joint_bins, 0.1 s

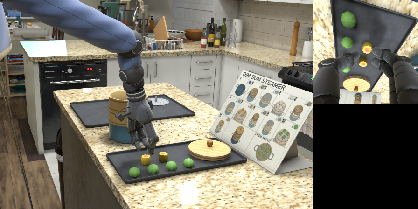R joints 95 71 -120 105 -53 -7 8, 696 -535 74, 21 8 -98, -39 92 -1, 32, tips 0 -28 177, 15 26 179, -15 26 178. Torso joints 917. Base. Camera 502 -1705 583, 18 94 -29, 98 -18 3

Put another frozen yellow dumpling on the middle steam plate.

125 127 128 127 131 127 127 54 128 128 128 128 128 128 128 128 128 128 128 128 128
